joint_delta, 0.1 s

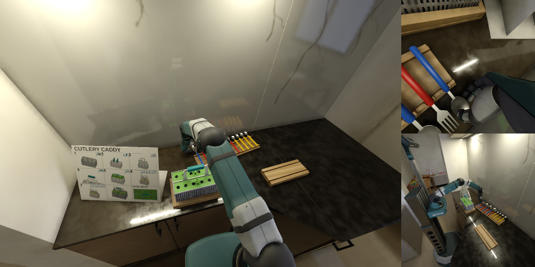R joints -16 67 60 43 -100, 709 154 30, 40 -50 -77, -26 74 -62, 28, tips 15 25 124, 24 68 126, 6 68 125. Torso joints 694. Base. Camera 22 165 820, 72 -7 -69, -10 -100 0

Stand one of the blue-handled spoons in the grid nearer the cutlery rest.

R506503497500500498t500503500i500497500m500497500 B500500500
